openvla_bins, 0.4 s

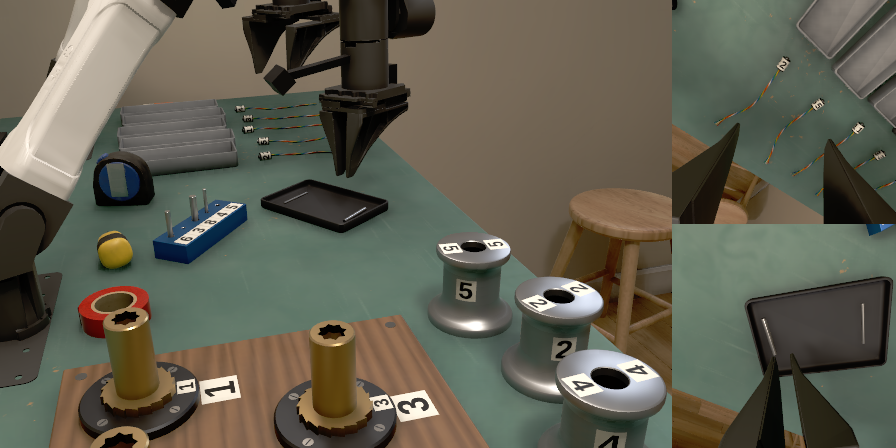R 11 -69 818, 4 94 34, -78 -19 60, 13. L -94 -236 1030, 5 91 40, -70 -26 67, 75. Camera 329, -3 -92 -40

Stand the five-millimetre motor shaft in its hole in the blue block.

147 147 140 116 107 144 43 128 128 128 128 128 128 255
